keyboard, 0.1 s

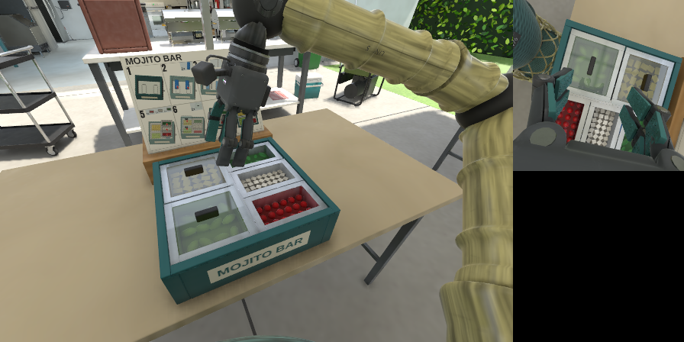R -62 220 346, -31 94 -13, -39 0 92, 80. Base. Head -8 39. Camera 482, 0 63 78, 100 0 0

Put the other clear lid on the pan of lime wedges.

> d2 r3 w1
